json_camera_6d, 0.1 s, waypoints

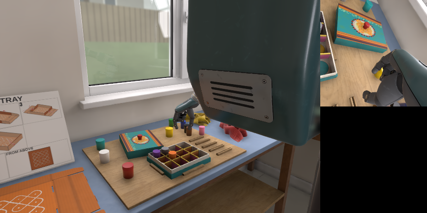R 106 94 951, 0 96 27, -99 -5 16, 26, tips 15 18 125, 15 75 126, 6 43 74, -10 41 65, -22 39 59. Base. Camera 422, -1 -97 -26
{"arm": {"position": [0.106, 0.094, 0.951], "rotation": [-0.168, 0.262, -0.950, -0.986, -0.045, 0.162], "gripper": 0.026, "thumb": [0.015, 0.018, 0.125], "index": [0.015, 0.075, 0.126], "middle": [0.006, 0.043, 0.074], "ring": [-0.010, 0.041, 0.065], "little": [-0.022, 0.039, 0.059]}, "base": [0.000, 0.000, 0.000]}

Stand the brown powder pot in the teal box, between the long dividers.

{"arm": {"position": [0.141, 0.078, 1.011], "rotation": [-0.166, 0.259, -0.951, -0.986, -0.041, 0.161], "gripper": 0.026, "thumb": [0.015, 0.019, 0.125], "index": [0.015, 0.075, 0.126], "middle": [0.006, 0.043, 0.073], "ring": [-0.010, 0.040, 0.065], "little": [-0.022, 0.040, 0.058]}, "base": [0.000, 0.000, 0.000]}
